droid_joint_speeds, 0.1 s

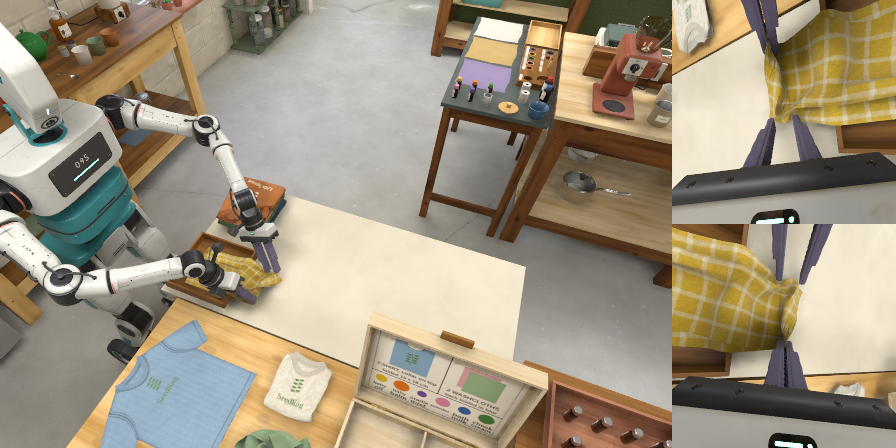R joints 77 17 -89 61 -107 54 -46, 673 -55 841, 40 26 -88, 91 -1 41, 2. L joints 80 20 -98 60 -97 48 -50, 675 81 829, 39 -26 -88, -92 0 -40, 32. Torso joints 362. Base. Camera 1173 -588 2018, -24 60 -76, 93 37 0

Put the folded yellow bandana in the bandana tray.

[0.00, 0.00, 0.00, 0.00, 0.00, 0.00, 0.00, 0.98, 0.00, 0.00, 0.01, -0.01, 0.01, 0.01, -0.01, 0.75, 0.000, 0.000, 0.000, 0.00]
